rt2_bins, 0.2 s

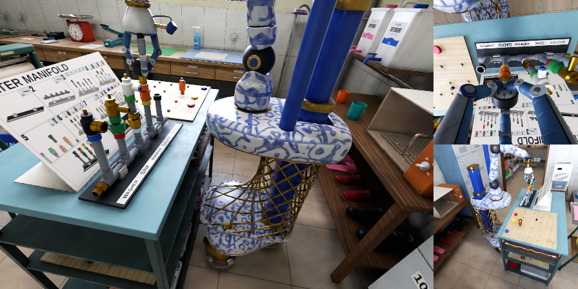R 398 182 1068, 7 0 -100, 58 82 3, 17, tips 0 -14 144, 10 3 144, -23 12 147. Base. Camera 99 754 1235, 9 -81 -58, -99 -16 6

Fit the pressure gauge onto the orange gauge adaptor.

0 128 128 125 128 128 128 251 128 128 128 128 128 128 128 128 128 128 128 128
